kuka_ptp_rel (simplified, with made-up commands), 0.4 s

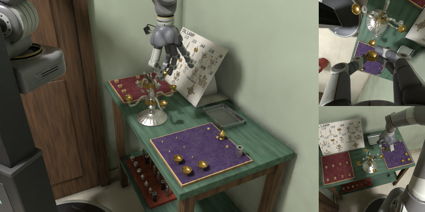R joints 69 26 24 117 -29 46 -27, 373 -354 276, 0 0 -100, 94 -33 0, 23, tips 0 -24 176, 30 16 178, 0 22 178, -30 110 168. Torso joints 915. Base. Camera -516 -772 712, 77 38 -51, 44 -90 -1

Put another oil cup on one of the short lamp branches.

PTP_REL {A1 -7.61, A2 -0.76, A3 0.08, A4 0.94, A5 0.79, A6 -0.36, A7 10.25}
GRIP(8.3)
SET_ring({ring_x 0.0, ring_y -0.8, ring_z 0.2})
